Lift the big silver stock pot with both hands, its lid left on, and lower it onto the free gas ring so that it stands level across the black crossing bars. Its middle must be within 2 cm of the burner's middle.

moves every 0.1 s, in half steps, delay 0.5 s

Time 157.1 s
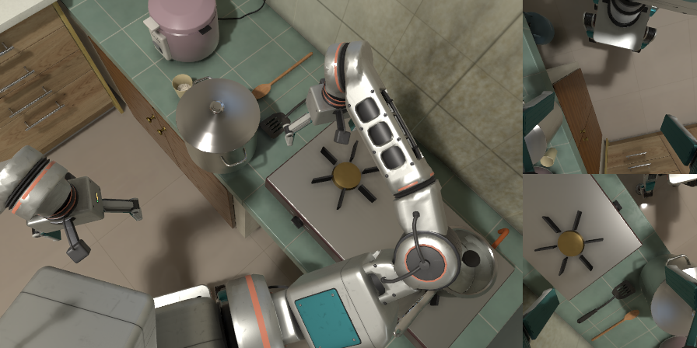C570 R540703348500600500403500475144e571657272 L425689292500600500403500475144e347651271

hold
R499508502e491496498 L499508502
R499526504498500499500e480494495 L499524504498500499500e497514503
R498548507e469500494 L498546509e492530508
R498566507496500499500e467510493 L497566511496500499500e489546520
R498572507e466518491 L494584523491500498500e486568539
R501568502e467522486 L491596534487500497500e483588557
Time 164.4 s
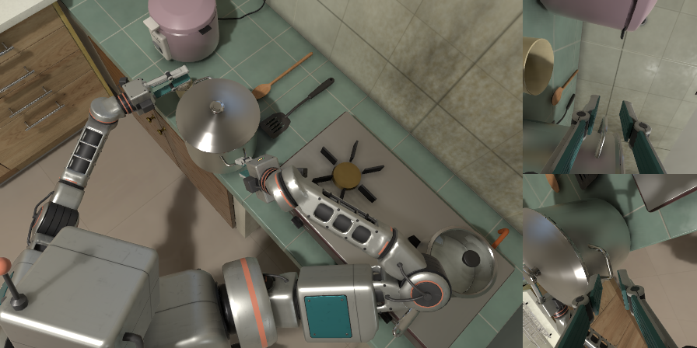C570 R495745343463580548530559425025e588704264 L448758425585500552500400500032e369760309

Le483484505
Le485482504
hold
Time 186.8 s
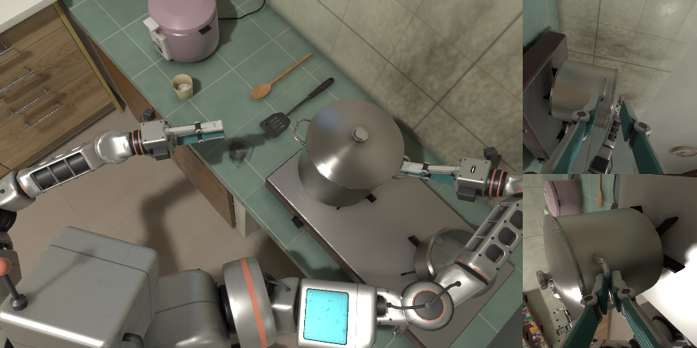C570 R600724334424553538549585480007e591710253 L478722360598500518500400500032e340735309

hold
hold
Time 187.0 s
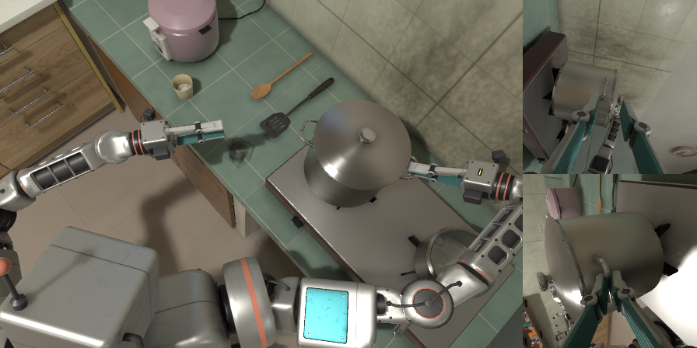C570 R604724334426553541549585480007e591709254 L478722360598500518500400500032e340735309

hold
hold
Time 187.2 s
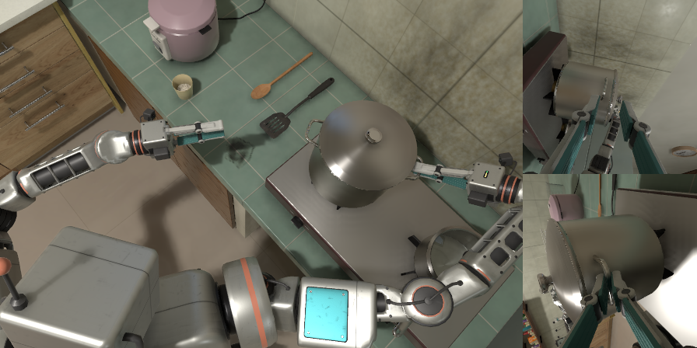C570 R608724334427552544549585480007e591710255 L478722360598500518500400500032e340735309

R502502499
R500500500500500500520
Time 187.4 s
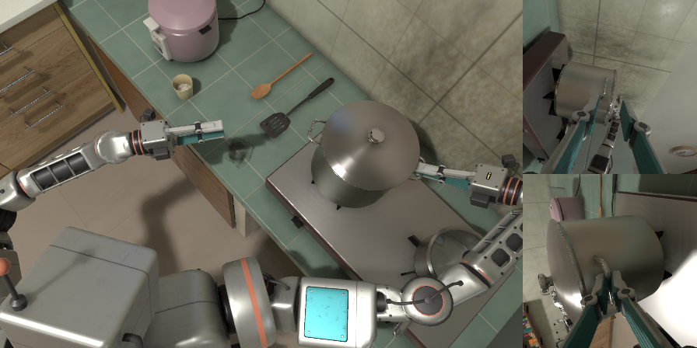C570 R609724334428552545549585480007e591710255 L478722360598500518500400500032e340735309

hold
hold
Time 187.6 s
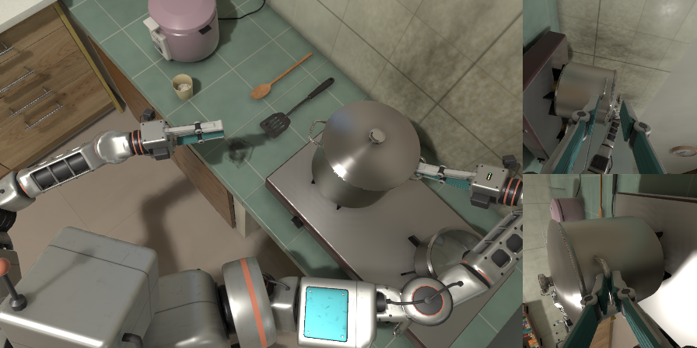C570 R609724334428552546549585480007e591710255 L478722360598500518500400500032e340735309

hold
R500498500
R507496496502504499500
R514488492506510498500
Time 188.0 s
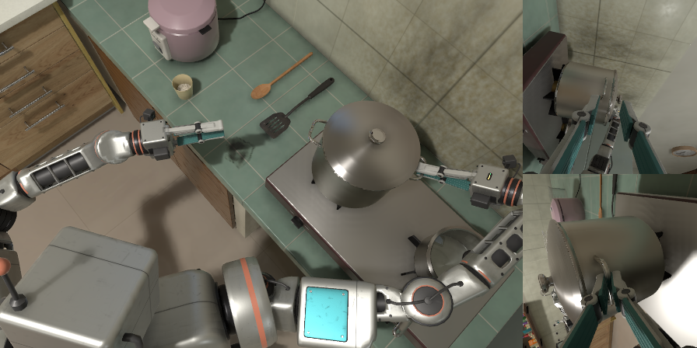C570 R609724334428552546549585480010e591710255 L478722360598500518500400500032e340735309

R525472478512520497500
R534452466517528493500
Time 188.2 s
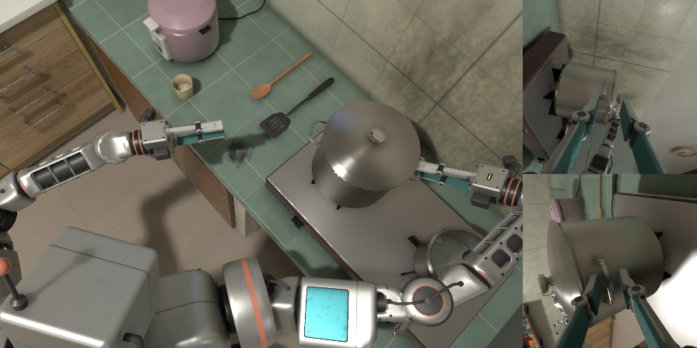C570 R609724334428552546549585480027e591710255 L478722360598500518500400500032e340735309

R529436448519530493500
R516430439517528493500e485506402
R503440445
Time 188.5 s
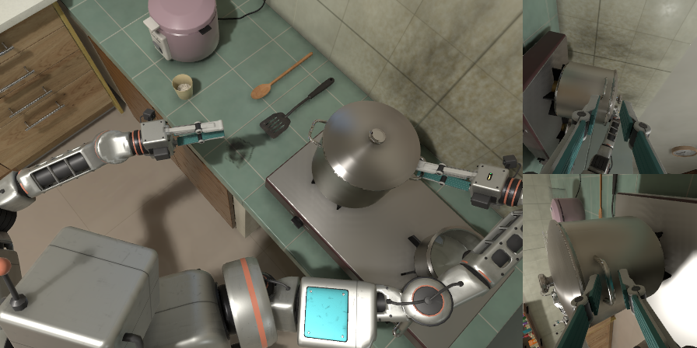C570 R610724333428552546549585480027e591710255 L478722360598500518500400500032e340735309

R497456459
R496476478
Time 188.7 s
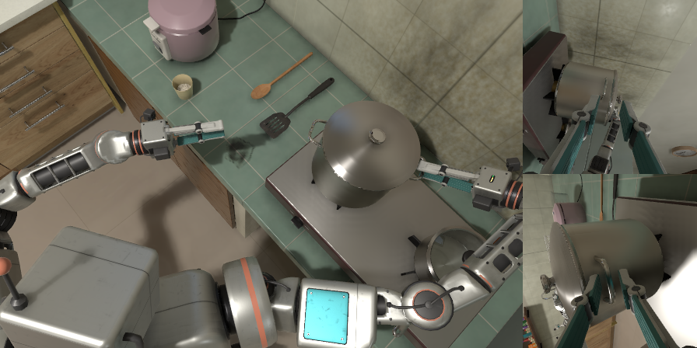C570 R611723333430551550548585481027e591710252 L478722360598500518500400500032e340735309

hold
R499496496
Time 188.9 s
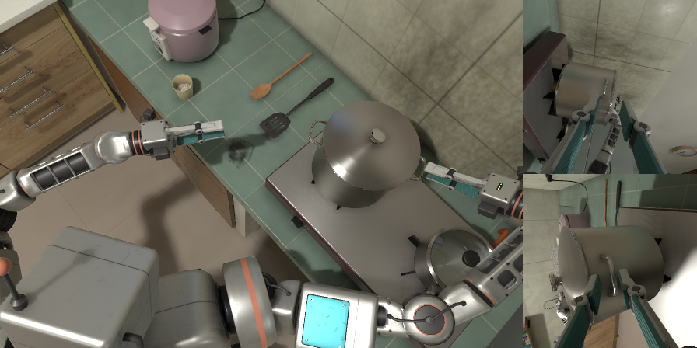C570 R614718329436550558549585481027e590711245 L478722360598500518500400500032e340735309

hold
hold
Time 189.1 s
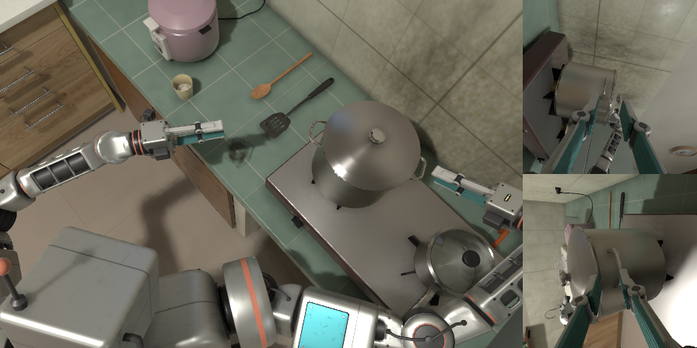C570 R614713324440548564549585481027e589711237 L478722360598500518500400500032e340735309

R500500500
hold
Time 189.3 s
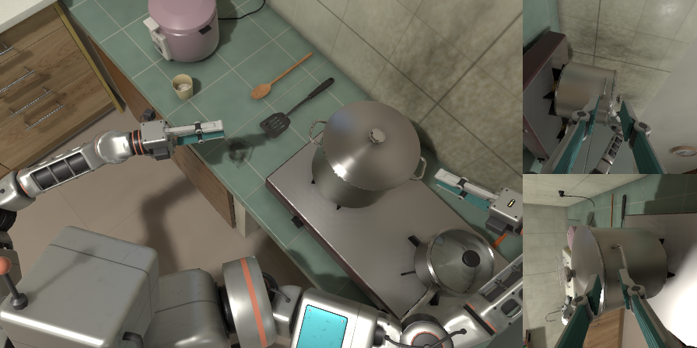C570 R614710322442548565549585481027e588710235 L478722360598500518500400500032e340735309

hold
hold
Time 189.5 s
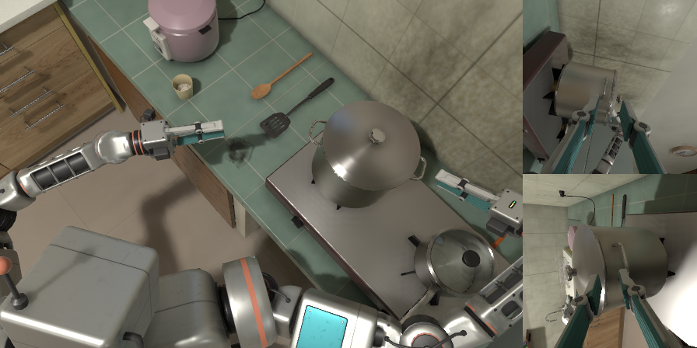C570 R614710321442548565549585481027e588710235 L478722360598500518500400500032e340735309

hold
hold
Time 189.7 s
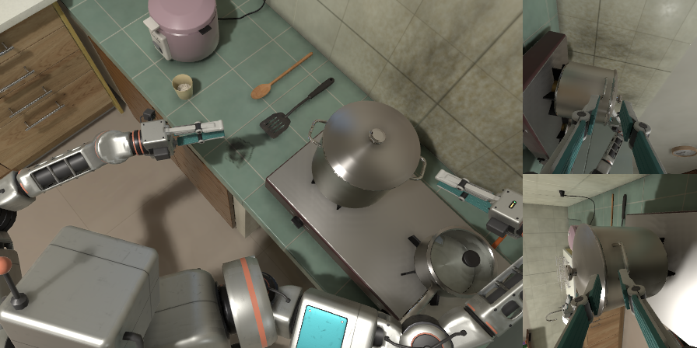C570 R614710321441548565549585481027e588710235 L478722360598500518500400500032e340735309

hold
hold
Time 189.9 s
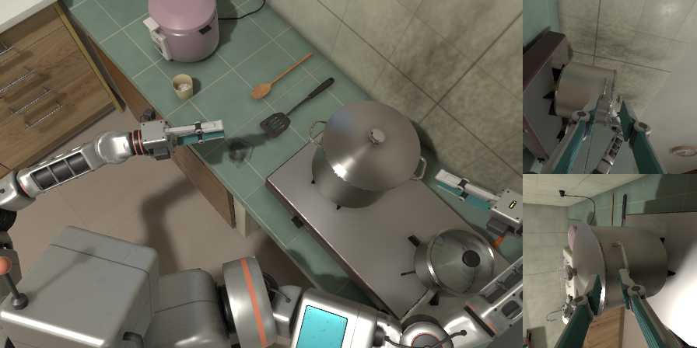C570 R614710321441548565549585481027e588710235 L478722360598500518500400500032e340735309

hold
hold
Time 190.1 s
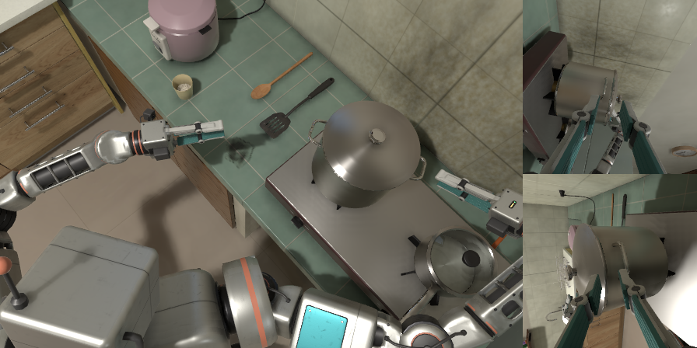C570 R614710321441548565549585481027e588710235 L478722360598500518500400500032e340735309

done
